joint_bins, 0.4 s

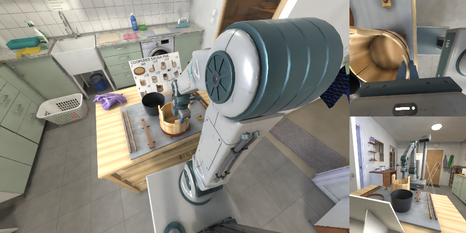R joints 3 -2 -2 137 -1 45 -100, 358 -28 1029, -1 -1 -100, -99 -11 1, 8. Torso joints 542. Base. Head -18 51. Camera -4 126 1548, 60 -20 -78, -31 -95 0

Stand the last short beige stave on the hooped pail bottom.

128 138 128 135 128 111 127 0 128 128 128 128 128 128
